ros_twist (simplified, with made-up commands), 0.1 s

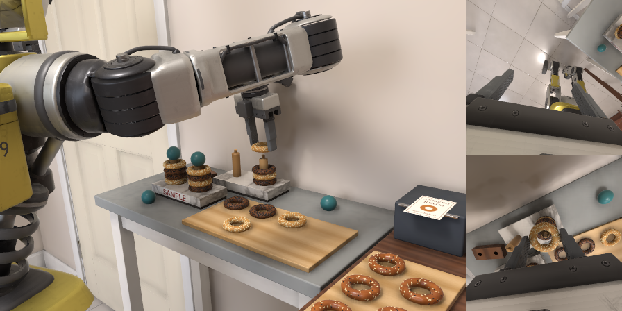R 511 -240 967, 12 -7 -99, -52 -85 0, 56. L 300 269 1140, 0 0 -100, 0 -100 0, 110. Base. Camera -439 -580 1233, 88 39 -28, 39 -92 -6

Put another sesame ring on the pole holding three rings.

right_twist: {linear: {x: -0.003, y: -0.003, z: -0.046}, angular: {x: 0.00, y: 0.00, z: 0.00}}
right_gripper: {position: 0.053}
left_twist: {linear: {x: 0.000, y: 0.000, z: 0.000}, angular: {x: 0.00, y: 0.00, z: 0.00}}
left_gripper: {position: 0.110}
cmd_vel: {linear: {x: 0.000, y: 0.000}, angular: {z: 0.00}}
